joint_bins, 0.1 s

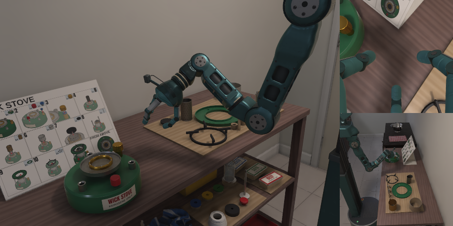R joints -16 10 121 48 -90 103, 474 222 155, 47 29 -83, 23 -95 -21, 74, tips 0 -46 153, 39 23 152, -39 23 152. Torso joints 742. Base. Camera -282 750 557, 72 -57 -39, -64 -77 -6

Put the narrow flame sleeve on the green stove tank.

141 124 130 133 130 122 129 128 128 128 128 128 128 128 128 128 128 128 128 128
